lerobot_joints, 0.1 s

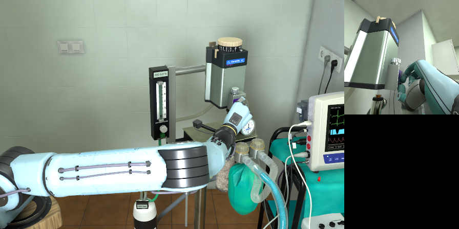R joints 59 77 64 96 -54 -50 3, 964 -187 1248, 86 45 -24, 39 -29 87, 0, tips 16 37 105, 19 56 107, 7 45 64, -10 43 57, -22 41 52. Torso joints 817. Camera -8 -804 1767, 64 63 -44, 70 -71 0
{"j1.pos": 58.9, "j2.pos": 77.1, "j3.pos": 63.9, "j4.pos": 95.6, "j5.pos": -53.8, "j6.pos": -50.1, "j7.pos": 3.3, "grip.pos": 0, "thumb_x.pos": 16.0, "thumb_y.pos": 37.1, "thumb_z.pos": 105.4, "index_x.pos": 19.2, "index_y.pos": 56.2, "index_z.pos": 106.8, "middle_x.pos": 6.5, "middle_y.pos": 44.5, "middle_z.pos": 63.8, "ring_x.pos": -10.1, "ring_y.pos": 42.9, "ring_z.pos": 57.0, "little_x.pos": -21.8, "little_y.pos": 41.3, "little_z.pos": 51.9, "t1.pos": 817.0}

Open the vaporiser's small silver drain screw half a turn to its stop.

{"j1.pos": 57.9, "j2.pos": 78.4, "j3.pos": 63.7, "j4.pos": 94.0, "j5.pos": -57.4, "j6.pos": -52.7, "j7.pos": 2.8, "grip.pos": 1, "thumb_x.pos": 17.0, "thumb_y.pos": 42.1, "thumb_z.pos": 103.4, "index_x.pos": 19.2, "index_y.pos": 52.2, "index_z.pos": 104.8, "middle_x.pos": 6.5, "middle_y.pos": 44.7, "middle_z.pos": 64.0, "ring_x.pos": -10.1, "ring_y.pos": 41.9, "ring_z.pos": 56.9, "little_x.pos": -21.4, "little_y.pos": 41.3, "little_z.pos": 51.8, "t1.pos": 817.1}
